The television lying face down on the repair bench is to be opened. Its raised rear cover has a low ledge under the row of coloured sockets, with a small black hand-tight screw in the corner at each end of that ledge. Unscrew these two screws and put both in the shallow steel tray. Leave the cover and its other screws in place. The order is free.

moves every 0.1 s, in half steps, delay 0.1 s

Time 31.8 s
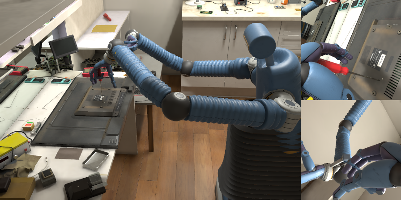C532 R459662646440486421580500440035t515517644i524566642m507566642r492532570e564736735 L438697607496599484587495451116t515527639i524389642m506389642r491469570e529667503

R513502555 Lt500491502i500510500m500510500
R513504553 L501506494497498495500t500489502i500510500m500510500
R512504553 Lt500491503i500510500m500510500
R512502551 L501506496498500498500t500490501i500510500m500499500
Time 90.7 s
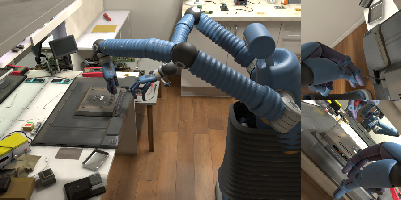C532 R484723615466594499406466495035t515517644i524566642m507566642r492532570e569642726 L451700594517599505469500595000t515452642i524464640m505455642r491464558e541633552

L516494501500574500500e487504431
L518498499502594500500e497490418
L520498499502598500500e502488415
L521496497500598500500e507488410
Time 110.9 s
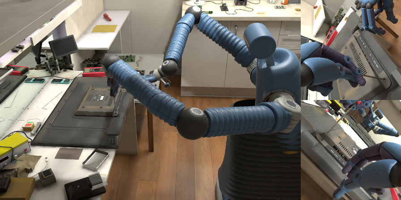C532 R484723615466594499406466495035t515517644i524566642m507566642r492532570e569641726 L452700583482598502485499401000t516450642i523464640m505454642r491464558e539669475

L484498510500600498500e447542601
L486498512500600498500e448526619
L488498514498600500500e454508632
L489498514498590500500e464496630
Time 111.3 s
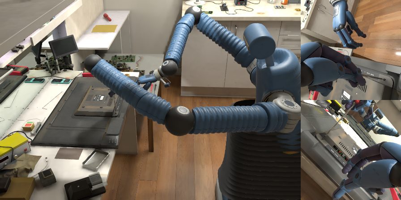C532 R484723615466594499406466495035t515517644i524566642m507566642r492532570e569641726 L448700585488598514424500435000t516450642i523464640m505454642r491464558e529674495

L496496512498556498500
L501498504
hold
R503496496 L504496499
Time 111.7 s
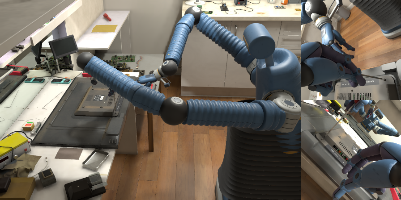C532 R484723615466594499406466495035t515517644i524566642m507566642r492532570e570641726 L448700587492598517410501456000t516450642i523464640m505454642r491464558e527673505

hold
R502498500 L502498500498500500500
hold
hold
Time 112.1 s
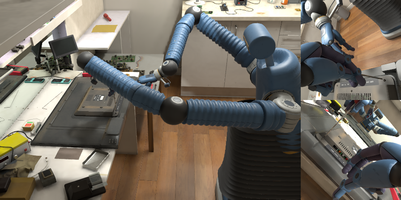C532 R484723615466594499406466495035t515517644i524566642m507566642r492532570e570641726 L448700587493599516410500456000t516450642i523464640m505454642r491464558e527673505

L502496500
L500498500
L500500500500500502500
hold
hold
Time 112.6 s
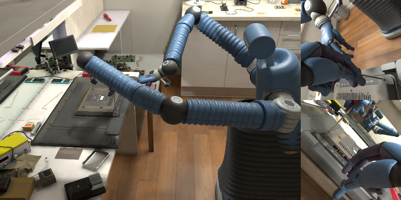C532 R484723615466594499406466495035t515517644i524566642m507566642r492532570e569641726 L447700587492598515410500456000t516450642i523464640m505454642r491464558e527673505

hold
L502498500
L504500501
L504502501
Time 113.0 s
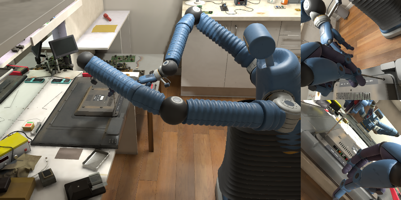C532 R484723615466594499406466495035t515517644i524566642m507566642r492532570e569641726 L447701587492598515410499456000t516450642i523464640m505454642r491464558e527673505

L502502498
L502502498
L502502498500498500500
L504500499500488500500
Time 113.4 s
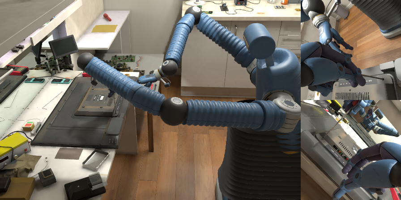C532 R484723615466594499406466495035t515517644i524566642m507566642r492532570e569641726 L447702587492598515411500455000t516450642i523464640m505454642r491464558e527674505

L505500497500478500500
L507502493500464500500e506506464
L510502491500454500500e512502449
L510502491500448500500e518502442
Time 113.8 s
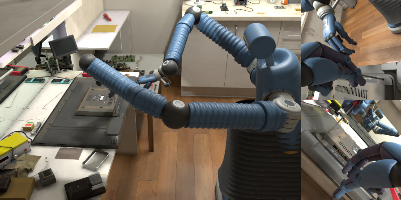C532 R484723615466594499406466495035t515517644i524566642m507566642r492532570e569641726 L448702586489599513423499436000t516450642i523464640m505454642r491464558e529674496

L509504493502448500500e515504446
L507504495502464500500
hold
hold
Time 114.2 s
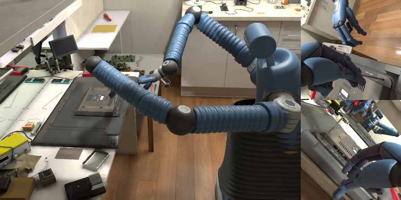C532 R485723615466594499406466495035t515517644i524566642m507566642r492532570e569641726 L449702585486598511441500419000t516450642i523464640m505454642r491464558e532673487

hold
L502502500
hold
L506504499498476500500
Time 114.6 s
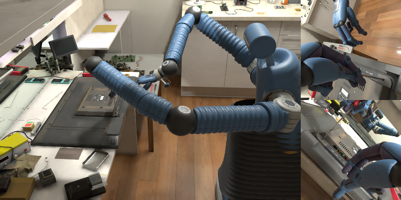C532 R484723615466594499406466495035t515517644i524566642m507566642r492532570e569641726 L449702585486598511441500419000t516450642i523464640m505454642r491464558e532673487

L515504496498436500500e526486443
L519506493498406500500e541470424
L521506495498398500500e548456429
L520506499500402500500e542442454
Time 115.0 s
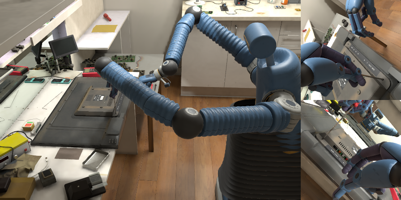C532 R485723615465594499406465495035t515517644i524566642m507566642r492532570e570641726 L452702584483599501493499400000t516450642i523464640m505454642r491464558e540666474

L519506505500410500500e538430476
L517506507498414500500
L517506509498416500500
L516506511498418500500e522416536
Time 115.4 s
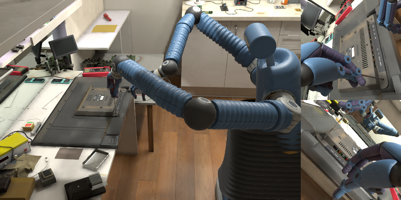C532 R484723615466594499406466495035t515517644i524566642m507566642r492532570e569641726 L455702584486599491553500415000t516450642i523464640m505454642r491464558e549650471

L514506512498416500500e517414556
R502496502 L512506514498412498500e508418576
L510506516498408498500e501426591
L505506517496400497500e481456600
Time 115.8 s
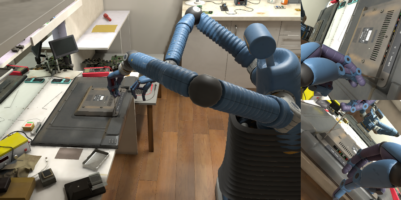C532 R484723615466594499406466495035t515517644i524566642m507566642r492532570e569641726 L458702587494599485592500461000t516450642i523464640m505454642r491464558e552632484

L503506521496394497500e467480610
L499506520498392498500e467484622
L497506520498392498500e472484633
L493506517496392497500e469498637
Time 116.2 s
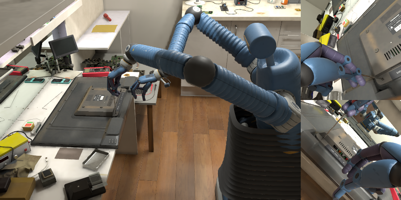C532 R484723615466594499406466495035t515517644i524566642m507566642r492532570e569641726 L458702591506599486594499534000t516450642i523464640m505454642r491464558e548626506

L489506516496392497500e459526625
L488506512498390498500e448558605
L485506508498390498500e449568597
L483506503499392496500e459562599
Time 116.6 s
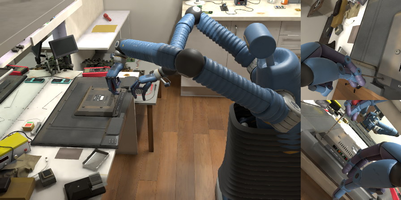C532 R484723615466594499406466496035t515517644i524566642m507566642r492532570e569641726 L455702594515599494543499590000t516450642i523464640m505454642r491464558e540633527

L484506499500394498500e469548598
L486508498500402498500e488530599
L489508494500416498500e505508606
L491506494500438498500e508504597
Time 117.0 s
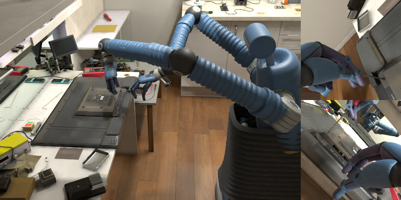C532 R485723615466594499406466496035t515517644i524566642m507566642r492532570e569641726 L452702594517598505476499597000t516450642i524464640m505454642r491464558e539635546

L496506497500466500500e502510559
L500506498
hold
hold
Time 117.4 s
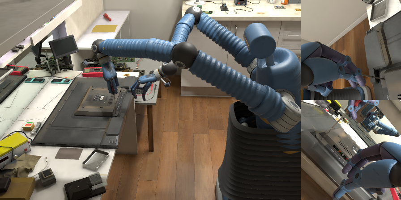C532 R484723615466594499406466495035t515517644i524566642m507566642r492532570e569641726 L451702594515599507462500592000t516450642i523464640m505454642r491464558e541634552

L502502498
L502500498
L502498498
Le496512513
L503496496
L504496499
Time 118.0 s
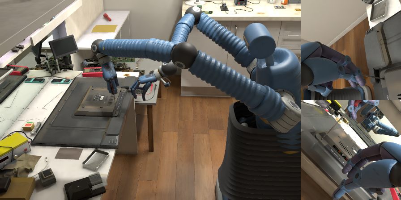C532 R484723615466594499406466495035t515517644i524566642m507566642r492532570e569641726 L451701594516599507462499592000t516450642i524464640m505454642r491464558e541634553

L502494498
hold
hold
hold
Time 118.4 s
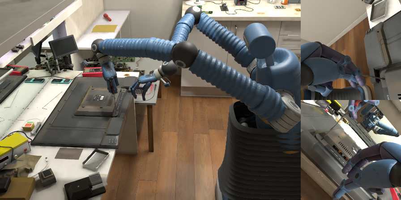C532 R484723615466594499406466495035t515517644i524566642m507566642r492532570e569641726 L451701594516599507462499592000t516450642i524464640m505454642r491464558e541633553

L503496496
L503494496
L503492496
L502492498
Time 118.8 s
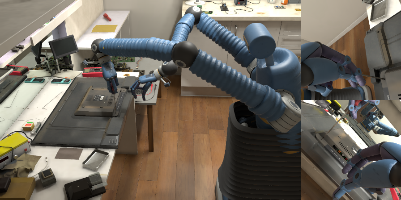C532 R484723615466594499406466495035t515517644i524566642m507566642r492532570e569641726 L451701594516598507462499592000t516450642i524464640m505454642r491464558e541633553

L504492499e494514513
L504492499500506500500e494512511
L508494499500540498500e492508476
L516496501500576498500e486506429
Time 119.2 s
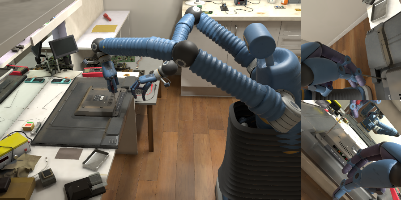C532 R484723615466594499406466495035t515517644i524566642m507566642r492532570e569641726 L451700595516598506466499594000t516450642i524464640m505454642r491464558e542632551

L520496499502594500500e488502403
L521494497502598502500
L521496495502598502500e507488412
L521494495500598500500e508496402
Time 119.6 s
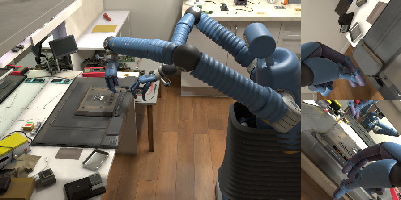C532 R484723615466594499406466495035t515517644i524566642m507566642r492532570e569641726 L455700594517598495532499595000t516450642i524464640m505454642r491464558e543628531

L518498489500598500500e509500398
L515498484502598500500e515498399
L513496482502598500500e516506393
L511496482502598500500e512520389
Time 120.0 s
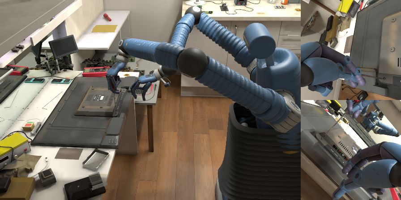C532 R484723615466594499406466495035t515517644i524566642m507566642r492532570e569641726 L457699592510598485586499551000t516450642i524464640m505454642r491464558e547627509

L509498481502598500500e509534388
L506500479502598498500e507550388
L502500478502598498500e501564395
L496500477502598498500e496576404
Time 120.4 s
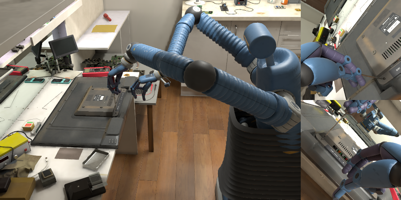C532 R485723615466594499406466495035t515517644i524566642m507566642r492532570e569641726 L458699588498598482598499482000t516450642i524464640m505454642r491464558e550634486

L493496481504592499500e491580421
L493498483504588499500e486584439
L490502486502586498500e477592458
L488502488502586498500e470594475
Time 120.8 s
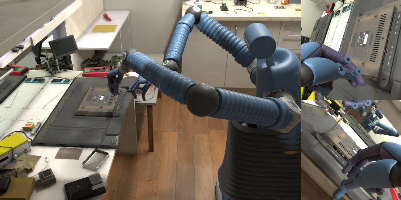C532 R484723615466594499406466495035t515517644i524566642m507566642r492532570e569641726 L457699585487598487566499425000t516450642i524464640m505454642r491464558e548650472

L486500489502586498500m499521489e463594494
L485498491500586498500e457588515
L484500497501590496500e451582538
L484500501501594496500e447568560
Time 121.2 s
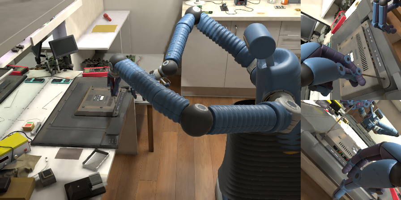C532 R484723615466594499406466495035t515517644i524566642m507566642r492532570e569641726 L453699583482598497510499401000t517450642i524464640m506454643r491464558e541666472

L483500503500598498500e444558582
L485496508500600498500e447540601
L486500512498600498500e447526621
L488500514498600498500e451508636
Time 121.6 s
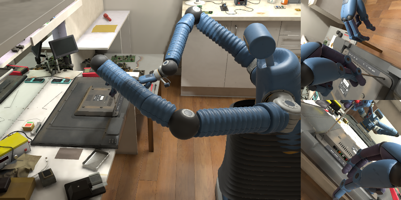C532 R484723615466594499406466495035t515517644i524566642m507566642r492532570e569641726 L449699584485598510444499417000t517450642i524464640m506454643r491464558e532674489

L491498515498588498500e465498626
L496498512498552498500e480498586
L501496504
hold
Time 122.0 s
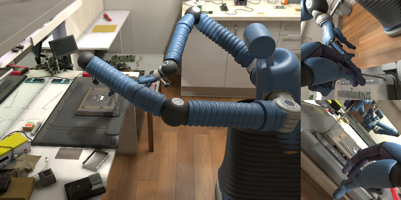C532 R484723615466594499406466495035t515517644i524566642m507566642r492532570e569641726 L447700587492598516411500454000t517450642i524464640m506454643r491464558e527673504

R503496496
hold
R500498500
L502496500
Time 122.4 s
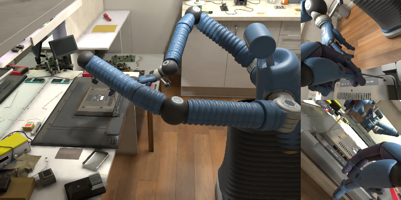C532 R484723615466594499406466496035t515517644i524566642m507566642r492532570e569641726 L448700587492598515411500454000t517450642i524464640m506454643r491464558e527673505

hold
hold
L502498500502500502500
L500500502504500503500
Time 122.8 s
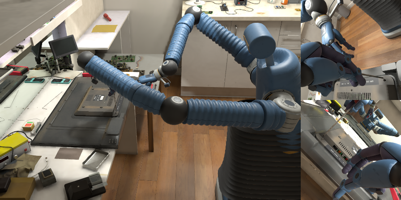C532 R484723615466594499406466495035t515517644i524566642m507566642r492532570e569641726 L448700587492598515411500454000t517450642i524464640m506454643r491464558e527673504

L498498502
L500496500502500500500
L502496500
hold
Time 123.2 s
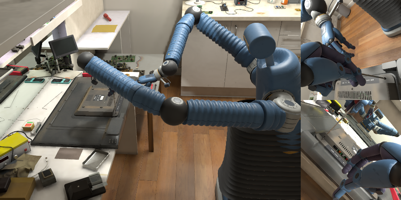C532 R484723615466594499406466495035t515517644i524566642m507566642r492532570e569641726 L447700587491598517411500454000t517450642i524464640m506454643r491464558e527673504

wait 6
L504498501
L504500501
L504502499
L502502498t501476492m498522487
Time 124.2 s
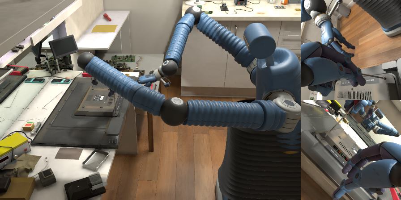C532 R484723615466594499406466495035t515517644i524566642m507566642r492532570e569641726 L447701587491598517411500454000t517450642i524464640m506454643r491464558e527674504

L502502498
L502502500500498500500
L504500499500488500500
L505500497500476500500
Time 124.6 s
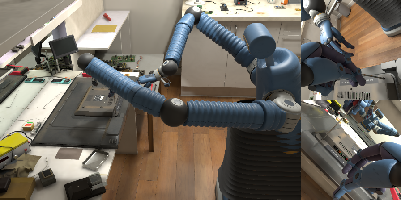C532 R484723615466594499406466495035t515517644i524566642m507566642r492532570e569641726 L447702587490598516413500451000t516450642i524464640m506454642r491464558e527674503

L507500493500464500500e508504463
L509502493500456500500e512502453
L510502491500448500500e518504442
L509502493502448500500e517506444
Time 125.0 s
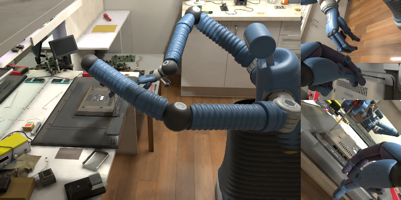C532 R484723615466594499406466495035t515517644i524566642m507566642r492532570e569641726 L448701586486598512431499428000t516450642i524464640m506454642r491464558e531673492

L507504495502466500500e512508463
L504502499500486500500
hold
R502496502 L502502502
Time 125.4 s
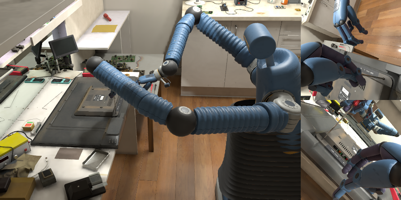C532 R484723615466594499406466495035t515517644i524566642m507566642r492532570e569641726 L449702585484598511443500418000t516450642i524464640m506454642r491464558e533673487

hold
R502496500 L506504499500476500500
L513504496498436500500e526488443
L519504493498408502500e540468428
